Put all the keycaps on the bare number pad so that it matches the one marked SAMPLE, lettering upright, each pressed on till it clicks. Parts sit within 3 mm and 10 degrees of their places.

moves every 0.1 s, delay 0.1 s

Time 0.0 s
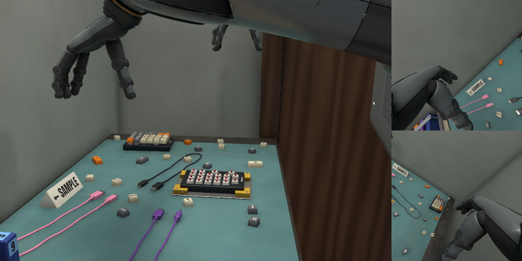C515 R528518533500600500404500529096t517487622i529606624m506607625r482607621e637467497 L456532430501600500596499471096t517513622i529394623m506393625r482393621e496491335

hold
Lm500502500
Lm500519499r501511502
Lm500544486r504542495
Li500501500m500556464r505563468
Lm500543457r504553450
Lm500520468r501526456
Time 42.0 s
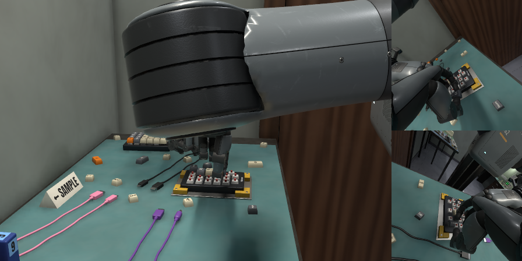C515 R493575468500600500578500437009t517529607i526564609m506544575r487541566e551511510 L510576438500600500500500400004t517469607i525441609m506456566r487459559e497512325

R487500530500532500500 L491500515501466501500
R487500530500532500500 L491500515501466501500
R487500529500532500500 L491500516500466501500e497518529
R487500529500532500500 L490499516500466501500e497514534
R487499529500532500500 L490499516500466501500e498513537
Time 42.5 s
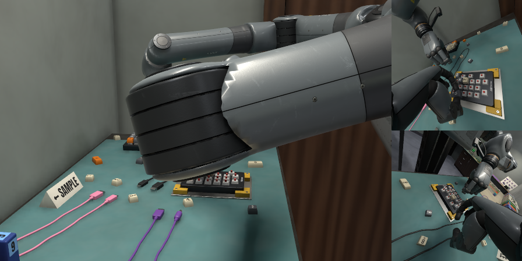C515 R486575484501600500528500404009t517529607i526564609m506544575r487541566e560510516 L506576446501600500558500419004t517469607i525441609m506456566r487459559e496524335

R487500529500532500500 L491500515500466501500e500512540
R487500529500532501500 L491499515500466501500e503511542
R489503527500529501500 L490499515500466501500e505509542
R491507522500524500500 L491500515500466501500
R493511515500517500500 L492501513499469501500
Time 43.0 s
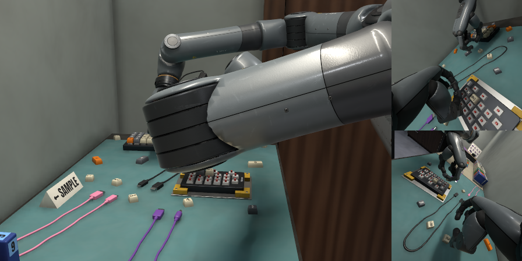C515 R480576499500600500472500404009t517529607i526564609m506544575r487541566e569508520 L500575455501600501595500469004t517469607i525441609m506456566r487459559e497530356

R495513510500511501500 L493502511499474500500
R498511504 L495506508500482500500
R500506501 L497511505500489501500
R500502499 L499510501500495501500
L500506500
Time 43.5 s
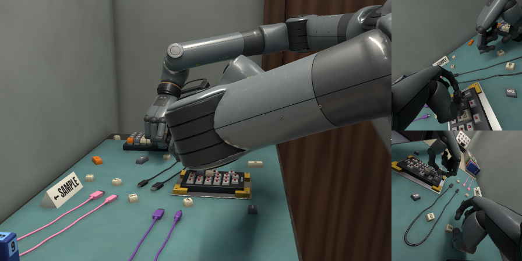C515 R478581503500600500459500409009t517529607i526564609m506544575r487541566e570510521 L498579460500600500600500504004t517469607i525441609m506456566r487459559e502535370

L500503500
hold
hold
hold
R501507499 L500501500500501500500
R501514499 L500503500500502500500
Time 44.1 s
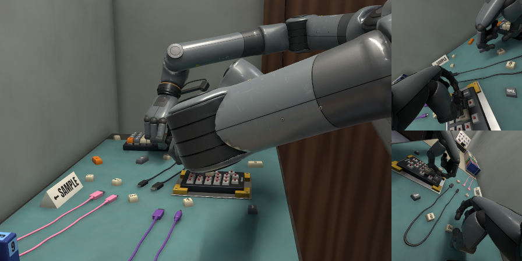C515 R478582503500600500459500409009t517529607i526564609m506544575r487541566e570510521 L498580460500600500600500505004t517469607i525441609m506456566r487459559e503536371

R500517500 L500504500
R500515500
R500511500e498503499 L500501499
R501506500e497499499 L500501499e499498500
R500502500 Le499496501
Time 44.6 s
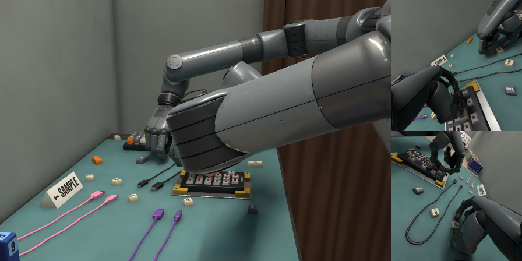C515 R479589503500600500459500409009t517529607i526564609m506544575r487541566e569513520 L498581460500600500600500503004t517469607i525441609m506456566r487459559e503536370

L500500500
hold
Rt501502500i500497500 Lt501498500
Rt500504500i499495500 Lt500499500i500501500
Ri499495499 Lt500501500i500499500
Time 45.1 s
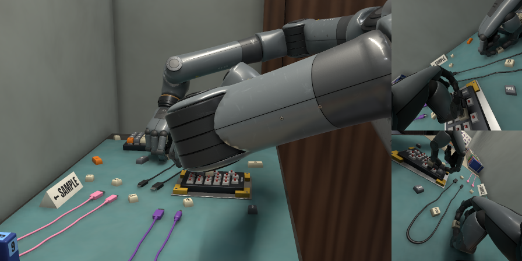C515 R479590503500600500459500409007t517530607i525563609m506544575r487541566e569513520 L498582459500600500600500503004t517469607i525441609m506456566r487459559e503535370

Rt500503500i499494499 Lt500502500i500498500
Rt501498500i500499499 Lt500503500i500498500
Rt501501498i500497498m500500498r500500498 Lt500503500i500497500
Rm500500497r500500497 Li500498500
Rt501504499i500497499
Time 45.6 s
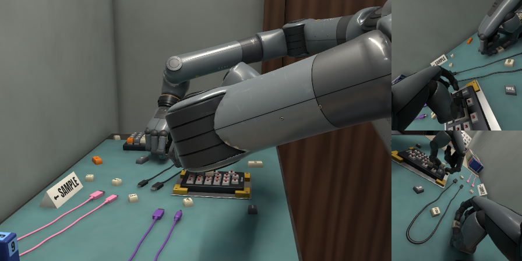C515 R479590503500600500459500409005t517530607i525560609m506544574r487541565e569513520 L498582459500600500600500503008t517472607i525438609m506456566r487459559e503535370

Rt500503499m500500497r500500497
Rm500500497r500500497
R500499500t500503499i500496498m500500497
R500496500m500500497r500500497
R500491500
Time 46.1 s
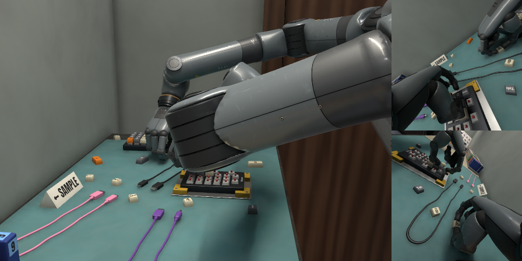C515 R479589503500600500459500409004t517531607i525559609m506544569r487541561e569513520 L498582459500600500600500503009t517473607i525437609m506456566r487459559e503535370

R500485499
R500481499m500500498r500501499
R500481500
R500484500 Lt500499500i500499500m500500503r500501503
R500491500 Lm500500506r500501505
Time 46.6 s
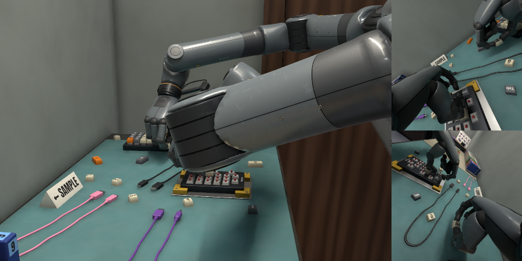C515 R479581503500600500459500409004t517531607i525559609m506544566r487542559e570510521 L498582459500600500600500503009t517473607i525437609m506456566r487459559e503535370

R500497500 Lm500500506r500501505
Lm500500505r500500504
hold
hold
L500498500
L501496500
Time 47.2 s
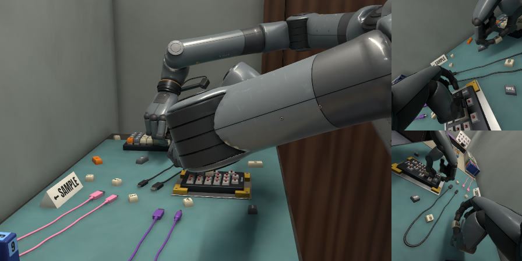C515 R478580503500600500459500409004t517531607i525559609m506544566r487542559e571509521 L498582459500600500600500503009t517472607i525436609m506456573r487460565e503535370

L504496498m500500501r500500501
L508497497
L508500497m500500501r500500501
L508502498
L504504498
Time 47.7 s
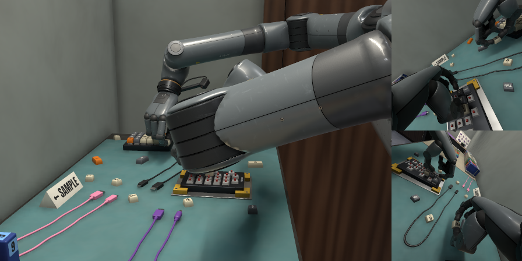C515 R479580503500600500459500409004t517531607i525559609m506544566r487542559e571509521 L500580459500600500600500503009t517472607i525436609m506456574r487460566e503536370

L501505499
L500504500
Li500499500
L500496500
L499490500t501500501
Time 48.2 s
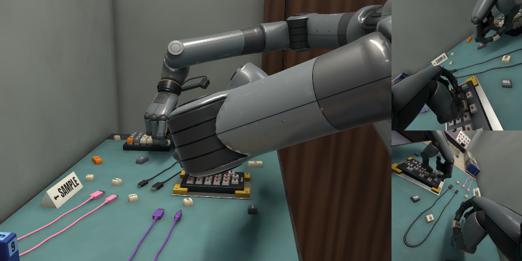C515 R479580503500600500459500409004t517531607i525559609m506544566r487542559e571509521 L501582458500600500600500503008t517472607i525436609m506456574r487460566e503537370

L494485500500502500500
R501498498 L488484500500504500500
R505491494 L476489500500507500500e492486490
R510486488500499500500 L464496500500510500500
R519489477500498500500 L454500499500513500500
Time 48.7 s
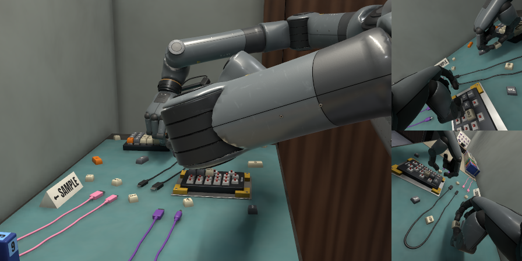C515 R479578502500600500459500409004t517531607i525559609m506544566r487542559e572508521 L496576459500600500600500497009t518472608i526436609m506456574r487460566e501533368

R528496465500498500500 L448500499500516500500
R537499456500497499500 L446499499500517500500
R542499451500497499500e525484505 L447500499500516500500e494488486
R543499448499497500500e523484503 L451504499501514501500e496492490
R543499449499497500500 L457508500501513501500e498496494
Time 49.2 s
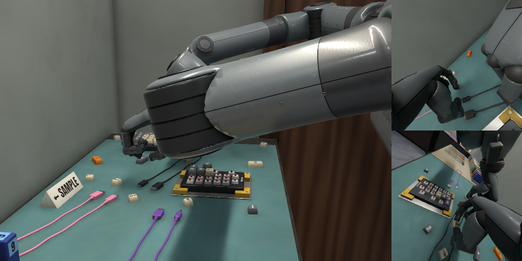C515 R495576483500600501463501407004t517531607i525559609m506544566r487542559e584501524 L469576459501600499595499470009t518472608i526436609m506456574r487460566e497526359

R539501454499497500500 L470512500501509500500
R533502460499497500500 L482513500501505500500
R524507471 L492512500500503500500
R515511483500499499500 L497508500
R507511492
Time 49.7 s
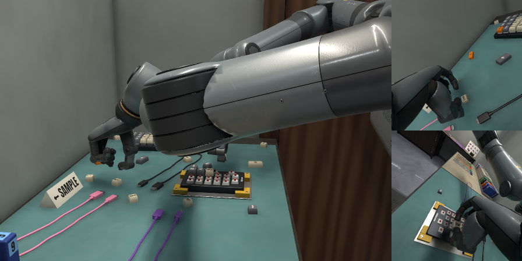C515 R513577460500600500467500406004t517531607i525559609m506544566r487542559e591498525 L455581459501600500590499456009t518472608i526436609m506456574r487460566e497526359

R502507497499499500500
hold
R500500500500500500500
hold
hold
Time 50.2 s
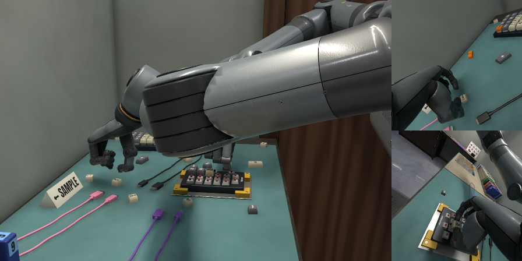C515 R515580458500600500468500405004t517531607i525559609m506544566r487542559e590499525 L455582459500600500590500456009t518472608i526436609m506456574r487460566e497527359

R499502500 L500507500
R499504500 L500514499
R500505500 L501517500
R500505500 L500515500
R500504500 L500511499
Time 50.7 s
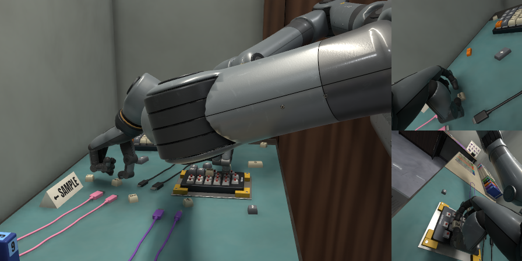C515 R515581458500600500468500405004t517531607i525559609m506544566r487542559e590500525 L455587459501600500590499456009t518472608i526436609m506456574r487460566e498529359

R500503500 L500506499t500497500i500503500
R500502500 Lt500495500i500505500
R500502500i500497499 L500501500
Rt500501500i500499500 Li500505500
Rt500499500i500501500 Lt500502499i500501499
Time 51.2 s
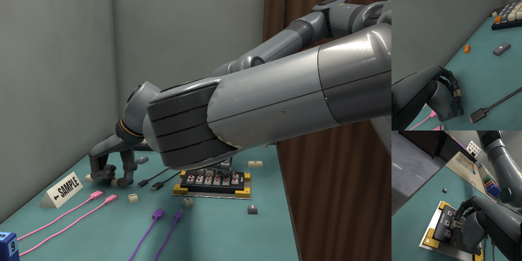C515 R514583458500600500468500405004t517531607i525559609m506544566r487542559e589501525 L455590459500600500590500456004t518468608i525439609m506456574r487460566e498531359

Rt500498500 L501500500t500500498i500503498m500500498r500500498
Rt500497500i500502500 Lt500499498i500502498m500500497r500500497
Rt500497500i500503500 Lt501496499i500503499
Rt500498500i500504500m500500501r500500501 Lm500500497r500500497
Rt501500500m500500505r500499504 Lm500500497r500500497
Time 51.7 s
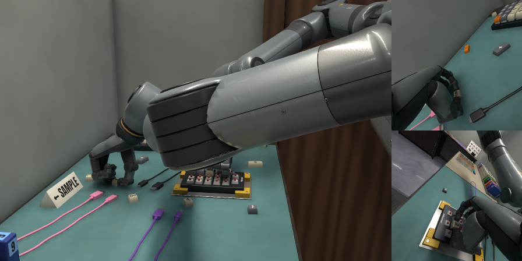C515 R514583458500600500468500405008t517528607i525562609m506544566r487542559e589501525 L455590459500600500590500456004t517469607i525440608m506456572r487460564e498531359

Ri500501500m500500506r500499505 Lt500497499m500500497
Rm500500506r500499505 L500496500m500500497r500499497
Rm500500504r500500504 L500492500m500500497
Rm500500503r500500503 L500485500
L500481500e497490498
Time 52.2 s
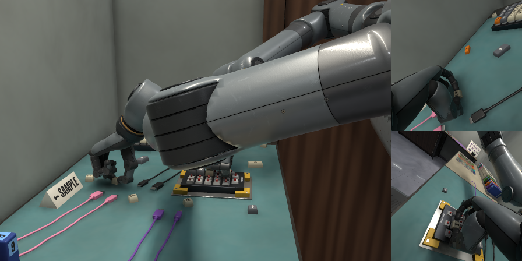C515 R514583458500600500468500405009t518528607i526564609m506544573r487540565e589501525 L455588459500600500590500456004t517469607i525440609m506456567r487459559e498530359

L499481500500499500500e497489499
L500484500e497490500
L500490500e499496499
Le500499499
hold
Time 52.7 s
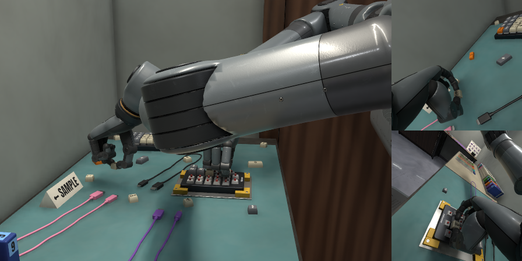C515 R514583458500600500468500405009t518528607i525564609m506544574r487541566e589501525 L455580459500600500590500457004t517469607i525440609m506456566r487459559e497526358

hold
R500495500
R500491501
R500492505
R500496508
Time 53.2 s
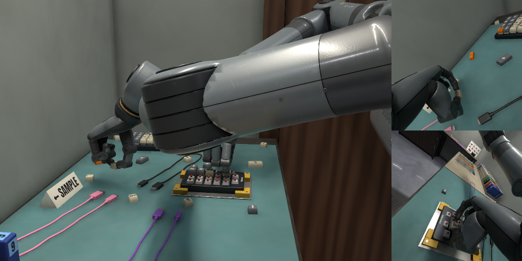C515 R514581458500600500468500405009t518528607i525564609m506544574r487541566e590500525 L455580459500600500590500457004t517469607i525440609m506456566r487459559e497526358

R499499509
R499502507
R500504504
R500505502
R500504500
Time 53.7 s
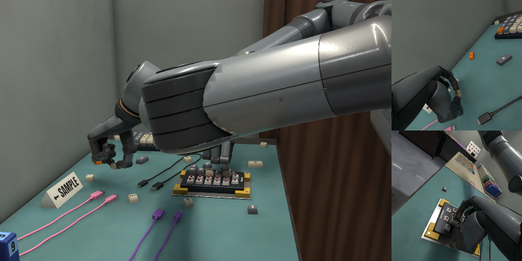C515 R514581462500600500468500405009t518528607i525564609m506544574r487541566e591499525 L455580459500600500590500457004t517469607i525440609m506456566r487459559e497526359

R500502500
R500497500
R500490502
R498485506500501500500
R494483512500504500500 L502498500
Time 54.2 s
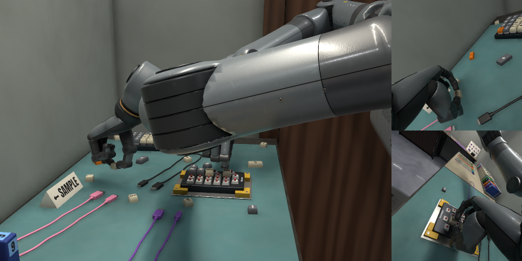C515 R514579462500600500468500405009t518528607i525564609m506544574r487541566e592499525 L455580459500600500590500457004t517469607i525440609m506456566r487459559e497526359

R487489523500509500500 L507491500500498501500
R481496535500513500500 L515485500500496501500
R477500545500517500500 L530488500500492500500
R474501550500519500500 L544495499500488500500e501504502
R473500552501520500500e499498500 L556500499500485500500e503508507
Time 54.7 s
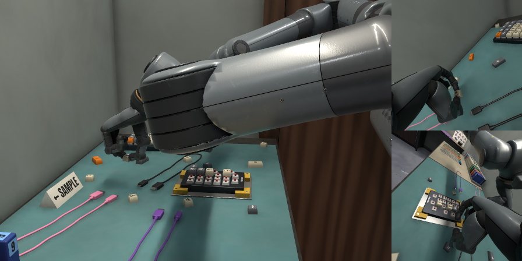C515 R505575480500600500447500415009t518528607i525564609m506544574r487541566e595496525 L464575459500600500594500465004t517469607i525440609m506456566r487459559e496526358

R472500552501519500500 L564501499500483499500t501497499i500504498m500499500e505510514
R472499553501519500500 L568500500500483499500
R473501553500520500500 L566500500499483500500
R473500552500520501500 L560501500499484500500e510508528
R472500552501520501500 L552503500500486500500e505492527
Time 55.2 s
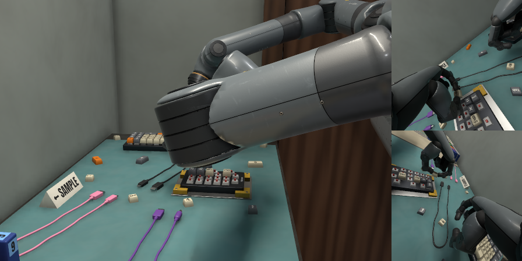C515 R491576508500600499420500439009t518528607i525564609m506544574r487541566e593498525 L498576458500600501600500494004t518469607i525440609m506455566r487459559e500532365

R472500552501520500500 L538507499500490500500e502487521
R472501552501520500500 L523511499499494499500e502489516
R472500552501519500500 L510511500e501491510
R472501551501519501500 L503507500e499492504
R475504547501518501500
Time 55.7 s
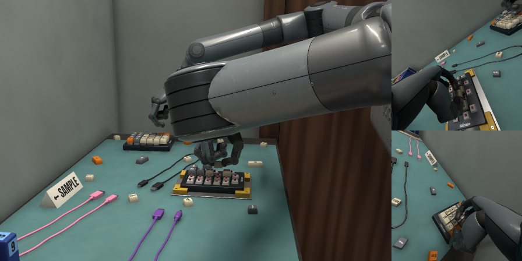C515 R477575536501600499404500472009t518528607i525564609m506544574r487541566e583502524 L512580457500600500600500508004t518469607i525440609m506455566r487459559e501528374

R479507540501515500500
R484510528501511500500 L500500500
R490513517501507501500
R495511508
R499507502501501500500
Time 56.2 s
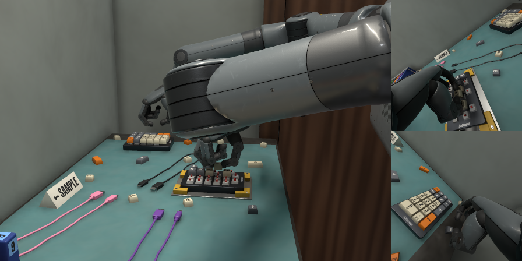C515 R469580553500600499400500493009t518528607i525564609m506544574r487541566e571509521 L512580457500600500600500507004t518469607i525440609m506455566r487459559e501527375

hold
R500501499
hold
hold
L500500500500503500500e498494499
L500501500500506500500e496489497
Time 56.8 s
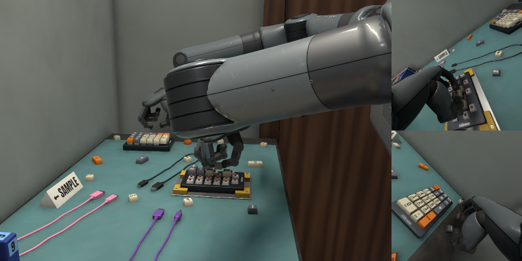C515 R468582553500600500400500493009t518528607i525564609m506544574r487541566e571510521 L512580457500600500600500507004t518469607i525440609m506455566r487459559e501527375

Le496488498
Re500497500 L500502500500502500500
L500502500e499494501
L500502500
L500502500
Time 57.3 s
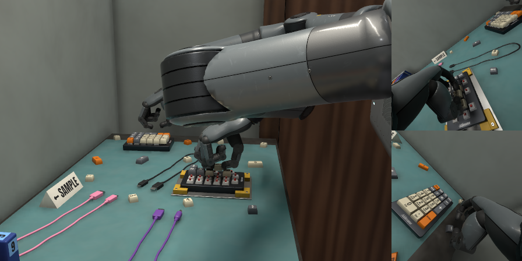C515 R468582553500600500400500493009t518528607i525564609m506544574r487541566e570509521 L512581457500600500600500501004t518469607i525440609m506455566r487459559e500522374

Lt501498500
Lt500499500i500501500
Lt500501500i500499500
Lt500501500i500498500
L500500499t500502500i500498500
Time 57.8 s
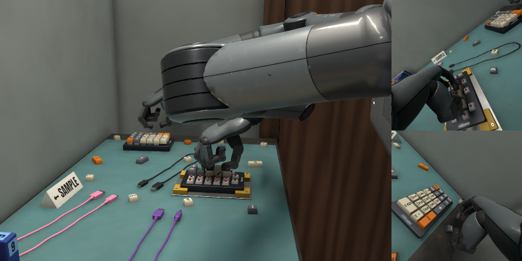C515 R468582553500600500400500493009t518528607i525564609m506544574r487541566e570509521 L512582457500600500600500501005t518469608i525440609m506455566r487459559e500522374

Lt500503500i500497500
Li500498500
hold
hold
hold
L500498500
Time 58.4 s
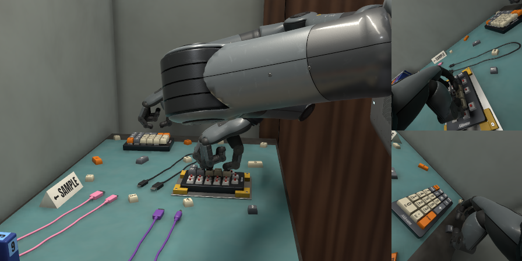C515 R468582553500600500400500493009t518528607i525564609m506544574r487541566e570509521 L512582457500600500600500501009t517472608i525437609m506455566r487459559e500522374

L501497500
L505496499t500499500i500499500m500501503r500501503e500496502
L508497498m500501505r500501505e499491502
L508499497m500500506r500501505e499491502
L507502498m500500505r500500504e500494503
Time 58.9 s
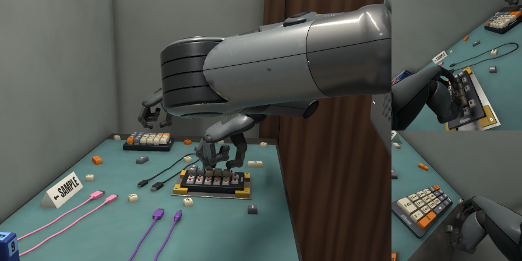C515 R468581553500600500400500493009t518528607i525564609m506544574r487541566e570509521 L514580456500600500600500501009t517472608i525436609m506456570r487460563e500520375

L504504499m500500504r500500503e500496502
L502505499
L501504500
L501502500
L500497500e499495500
